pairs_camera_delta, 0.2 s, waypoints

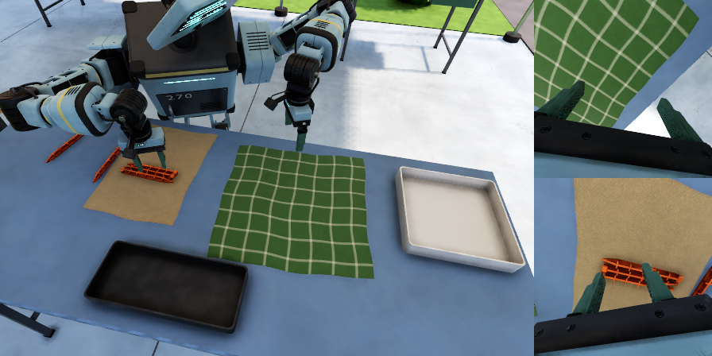R -341 -37 890, -2 65 76, -97 17 -17, 56. L 81 -134 907, -2 65 76, -22 -75 63, 110. Base. Camera 750, 3 -65 -76

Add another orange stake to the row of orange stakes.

R: position x=+0 y=+0 z=+0 | L: position x=+0 y=+0 z=+0 rotation rx=-0.1 ry=+0.0 rz=+0.0 | base forward=-11 left=+10 turn_left=-5.8
